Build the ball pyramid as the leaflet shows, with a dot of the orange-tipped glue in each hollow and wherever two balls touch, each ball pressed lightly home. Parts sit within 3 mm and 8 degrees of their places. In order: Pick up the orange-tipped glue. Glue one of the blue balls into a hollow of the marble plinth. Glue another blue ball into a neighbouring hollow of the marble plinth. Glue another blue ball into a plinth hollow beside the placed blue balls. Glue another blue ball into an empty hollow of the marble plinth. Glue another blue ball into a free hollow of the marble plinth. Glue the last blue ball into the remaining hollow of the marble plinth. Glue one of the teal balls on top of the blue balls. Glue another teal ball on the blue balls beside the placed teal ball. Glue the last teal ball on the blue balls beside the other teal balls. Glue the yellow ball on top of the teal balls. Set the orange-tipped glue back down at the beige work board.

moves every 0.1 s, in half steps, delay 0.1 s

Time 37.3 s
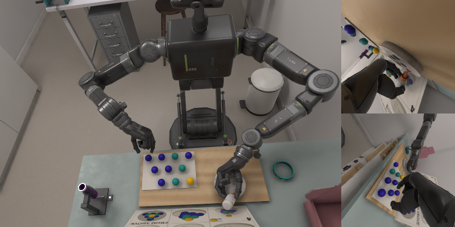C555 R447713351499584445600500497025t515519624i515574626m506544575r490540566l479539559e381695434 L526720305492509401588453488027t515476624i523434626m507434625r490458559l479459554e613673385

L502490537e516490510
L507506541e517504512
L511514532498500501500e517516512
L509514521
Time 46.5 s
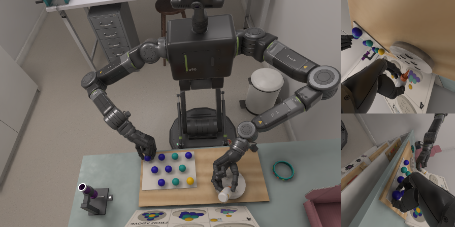C555 R447728351499584445600500497015t515525624i515565625m507545563r490543556l478542551e381699438 L524716310492506401585449490027t515476624i523434626m507434625r490458559l479459554e613668384

L517520518
L517516518e512510508
L514512514
L507506509
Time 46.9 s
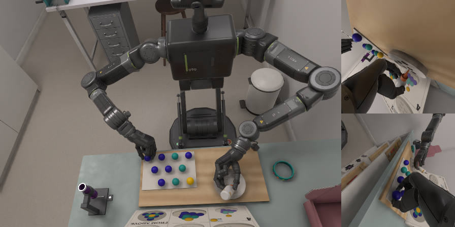C555 R447728351499584445600500497015t515525624i515565625m507545563r490543556l478542551e381699438 L526720313492506401585449490027t515476624i523434626m507434625r490458559l479459554e615670386

hold
hold
hold
L504480502
L507462502
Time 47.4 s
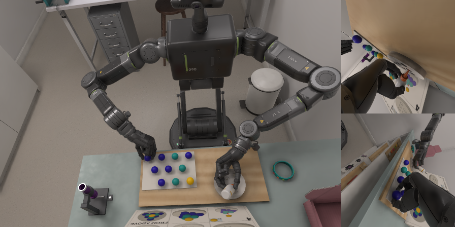C555 R447728351499584445600500497015t515525624i515565625m507545563r490543556l478542551e381699438 L527721314492506401585449490027t515476624i523434626m507434625r490458559l479459554e616671387

L528444506496498501500
L552444510492496503500
L582446514491494507500
Rt500512497 L599450515489494509500
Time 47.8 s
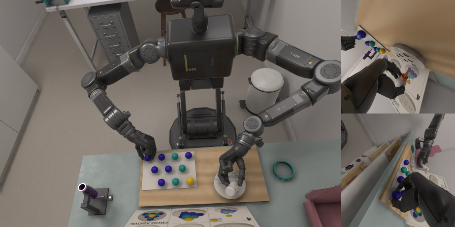C555 R446728351499584445600500497015t515525624i515565625m507545563r490543556l478542551e381699438 L532712315493504400586449492027t515476624i523434626m507434625r490458559l479459554e620666390

L609452518487494510500
L607454519486494508500
L598458517488494507500
L585464514489494506500
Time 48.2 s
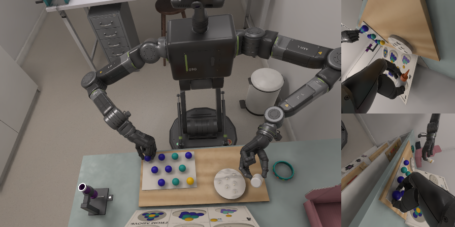C555 R447728351499584445600500497015t514525624i515565625m507545563r490543556l478542551e381699438 L552703318497496400589454499027t515476624i523434626m507434625r490458559l479459554e635668407

L567470510492494506500
L549478507495496504500
L527486504497498502500
hold
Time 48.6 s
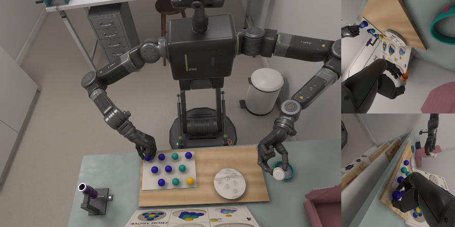C555 R447728351499584445600500497015t514525624i515565625m507545563r490543556l478542551e381699438 L566697320501491400590458505027t515476624i523434626m507434625r490458559l479459554e642670419

hold
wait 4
L498498501
hold
hold
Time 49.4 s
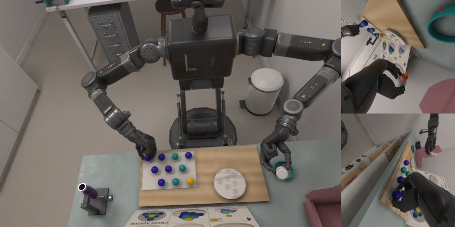C555 R447728351499584445600500497015t514525624i515565625m507545563r490543556l478542551e381699438 L567696320501490401591458505027t515476624i523434626m507434625r490458559l479459554e643670420

hold
R501478502
R504456499
R521434491
R542430482
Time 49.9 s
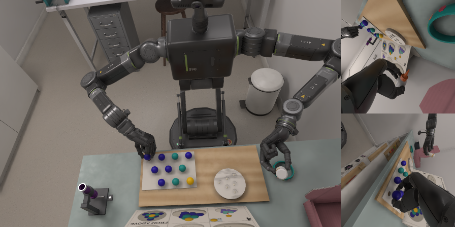C555 R447723350499584445600500497015t514525624i515565625m507545563r490543556l478542551e381699437 L567696320501490401591458505027t515476624i523434626m507434625r490458559l479459554e643670420

R576448467498496501500
R602472455496494501500
R620490448496494501500
R620494448497494500500
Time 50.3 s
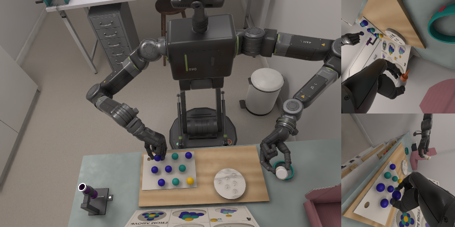C555 R463715343500583444600500500015t514525624i515565625m507545563r490543556l478542551e389704421 L567696320501490401591458505027t515476624i523434626m507434625r490458559l479459554e643670420

R618494449496494498500
R620496448494494499500 L500498503
R621496450494496499500
R621496450494496499500
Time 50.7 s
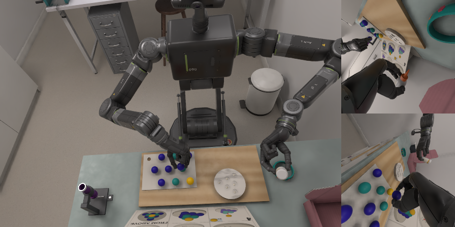C555 R486714333502582443600500503015t514525624i515565625m507545563r490543556l478542551e406708402 L567696320501490400591458505027t515476624i523434626m507434625r490458559l479459554e643670420

R619496451496494498500
R617496451496494498500
R617496448494494499500
R615498449494496499500
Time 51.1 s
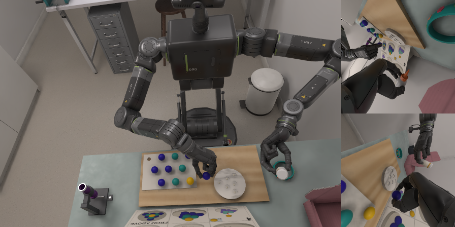C555 R510714322504581441600500507015t514525624i515565625m507545563r490543556l478542551e426708388 L567696320501490400591458505027t515476624i523434626m507434625r490458559l479459554e643670420

R606502454494496499500t502512497i502489497
R591508460496496498500
R560522473
R527530486
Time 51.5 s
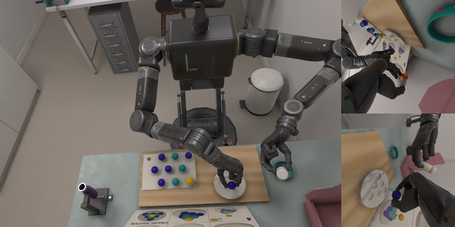C555 R531715313505579440600501510015t515526624i515565625m507545563r490543556l478542551e445704380 L567697320501490401591458505027t515476624i523434626m507434625r490458559l479459554e643670420

R505526496
hold
hold
hold
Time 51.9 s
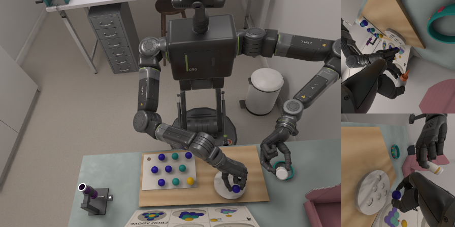C555 R533719312506579439600500510015t515526624i515565625m507545563r490543556l478542551e449705381 L567696320501490401591458505027t515476624i523434626m507434625r490458559l479459554e643670420

hold
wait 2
R494498502
hold
hold
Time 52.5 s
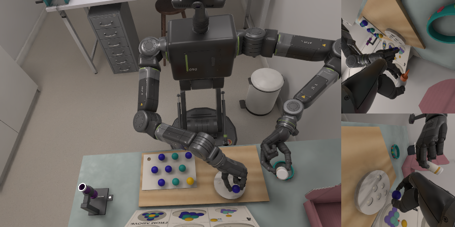C555 R533719312506579439600500510015t515526624i515565625m507545563r490543556l478542551e449705381 L567696320501490401591458505027t515476624i523434626m507434625r490458559l479459554e643670420

R498496501
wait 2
R500510503
R502524503
R502530503
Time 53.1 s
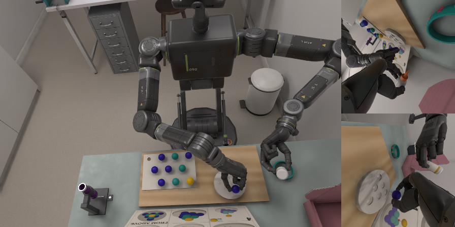C555 R533720312506579439600500510015t515526624i515565625m507545563r490543556l478542551e448706381 L567696320501490401591458505027t515476624i523434626m507434625r490458559l479459554e643670420

R501526502
R500518503
R498514504
R497510502
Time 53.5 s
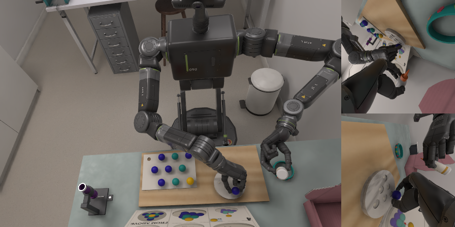C555 R533725312506579439600500510015t515526624i515565625m507545563r490543556l478542551e449708382 L567697320501490400591458505027t515476624i523434626m507434625r490458559l479459554e643670420

R497508502
R497506502
hold
R498502501
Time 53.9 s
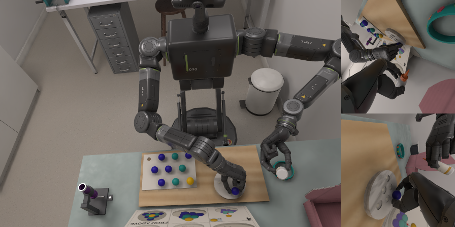C555 R533727312506579439600500510015t515526624i515565625m507545563r490543556l478542551e448709383 L567696320501490401591458505027t515476624i523434626m507434625r490458559l479459554e643670420

hold
hold
R497498502
R497496502t502509498i501492498
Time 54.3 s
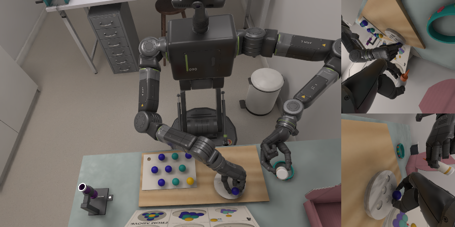C555 R533727312506579439600500510015t514526624i515565625m507545563r490543556l478542551e449709383 L567696320501490401591458505027t515476624i523434626m507434625r490458559l479459554e643670420

Rt500503499i500497499
Rt500499500i500501500
Rt500499500i500501500
Rt500498500i500501500
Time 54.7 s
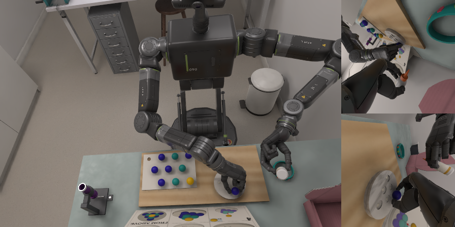C555 R533727312506579439600500510017t514524624i515567626m507545563r490543556l478542551e448709383 L567697320501490400591458505027t515476624i523434626m507434625r490458559l479459554e643670420

Rt500498500i500502500
Rt500496500i500504500
Rt500497500m500500501r500500501
Rt500499500i500503500m500499505r500498503l500500503
Rt501500500m500498507r500498506l501498505
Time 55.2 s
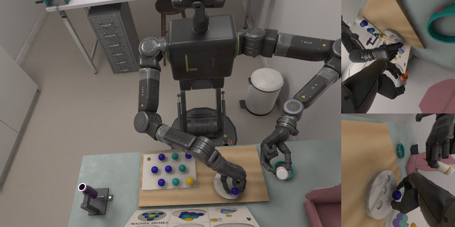C555 R533727312506579439600500510022t514521624i515571626m507545563r490543556l478542551e448709383 L567696320501490401591458505027t515476624i523434626m507434625r490458559l479459554e643670420

R498494501t501499500i500503500m500498508r500499504l501497506
R498476501m499500506r500500502l501498503
R495456504m499501504r500500502l500500502
R473442511l500500502
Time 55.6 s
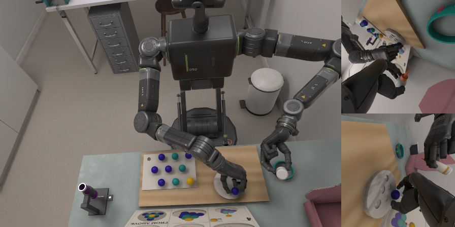C555 R533724312506579439600500510024t515520624i515574626m506543572r490541561l478539557e448709382 L567696320501490401591458505027t515476624i523434626m507434625r490458559l479459554e643670420

R444444519r500500502
R409462527m500500501r500500502
R388484536503500500500r500500502l501500501
R375500539r500500502
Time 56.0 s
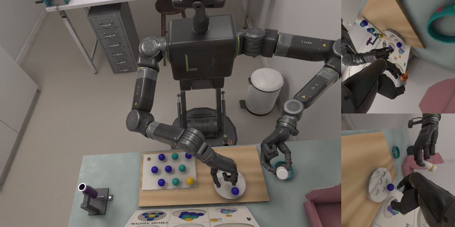C555 R521716316506579439600500510024t515520624i515575626m506544574r490541564l478539558e440706382 L567696320501490401591458505027t515476624i523434626m507434625r490458559l479459554e643670420

R375502539503500500500
R375502539503500500500
R373502540506500501500
R373504540
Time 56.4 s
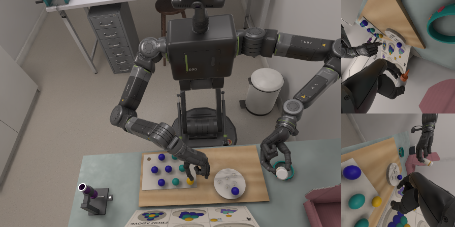C555 R497716323506580440600500510024t515520624i515575626m506543574r490541565l479540559e420709391 L567696320501490401591458505027t515476624i523434626m507434625r490458559l479459554e643670420

R373504540
R373502540503502500500
R375502539506502501500
R385504535
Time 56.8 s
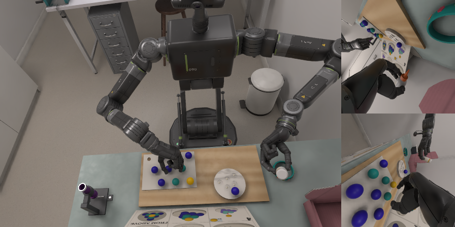C555 R472717331505581442600500509024t515520624i515575626m506543574r490541565l479540559e402708405 L567696320501490401591458505027t515476624i523434626m507434625r490458559l479459554e643670420

R400508531
R431516522
R457522514
R482518507
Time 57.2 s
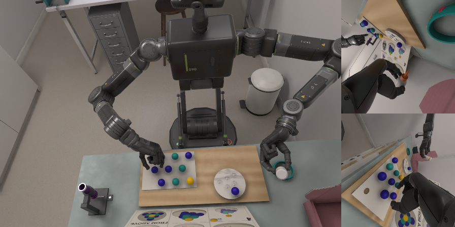C555 R455719336505582443600500509024t515520624i515575626m506543574r490541565l479540559e391705418 L567696320501490401591458505027t515476624i523434626m507434625r490458559l479459554e643670420

R494508502
hold
hold
hold
hold
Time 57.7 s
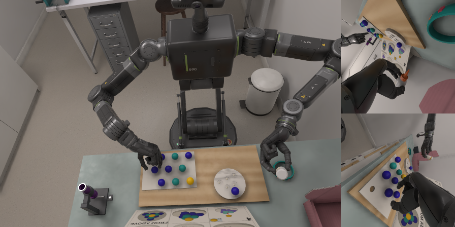C555 R454721337505582443600500509024t515520624i515575626m506543574r490541565l479540559e390706420 L567696320501490401591458505027t515476624i523434626m507434625r490458559l479459554e643670420

hold
hold
R501498502
hold
hold
R501498502
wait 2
R500512503
R500528503
R500534503
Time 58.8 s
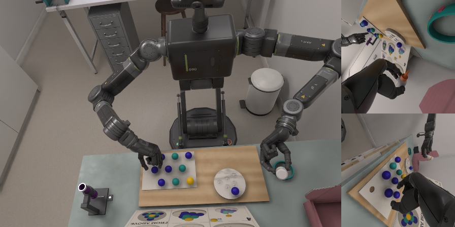C555 R454722337505582443600500509024t515520624i515575626m506543574r490541565l479540559e390706420 L567696320501490401591458505027t515476624i523434626m507434625r490458559l479459554e643670420

R500528503
R500518503
R500510503
hold
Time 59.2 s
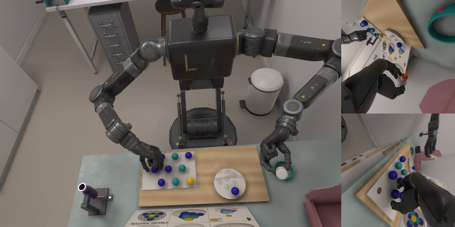C555 R454728337505582443600500509024t515520624i515575626m506543574r490541565l479540559e390708422 L567696320501490400591458505027t515476624i523434626m507434625r490458559l479459554e643670420

hold
Rt500502501i500496500
Rt500504501i500494500
Rt500504500i500494500
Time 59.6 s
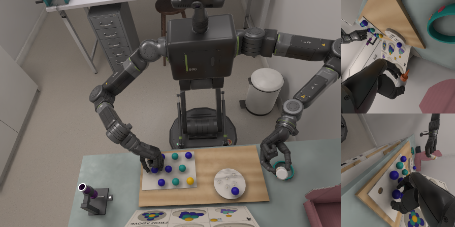C555 R454728337505582443600500509023t515521624i515573626m506543574r490541565l479540559e390708423 L567696320501490401591458505027t515476624i523434626m507434625r490458559l479459554e643670420

Rt500506500i500494500
Rt500506500i500494500
Ri500493500
R500500500t500502499i500496499
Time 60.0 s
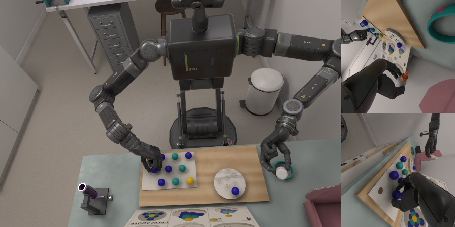C555 R454728337505582443600500509015t515526625i515568626m506543574r490541565l479540559e390708423 L567696320501490401591458505027t515476624i523434626m507434625r490458559l479459554e643670420

Rt500506498i501492498m500500499r500500499l500500499
Rt501511497i502488496m500500497r500500497l500500497
R498498501t501512497i502488496
Rt501513497i502487496m500500497r500500497
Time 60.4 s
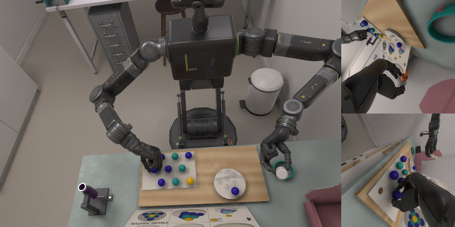C555 R454729337505582443600500509014t515526624i515566626m506544572r490541563l479540557e390708422 L567696320501490401591458505027t515476624i523434626m507434625r490458559l479459554e643670420

Rm500500497r500500497l501501498
Ri501488497m500500497l501501498
Rm500500497r500500497l501501498
Rm500500497l500500498
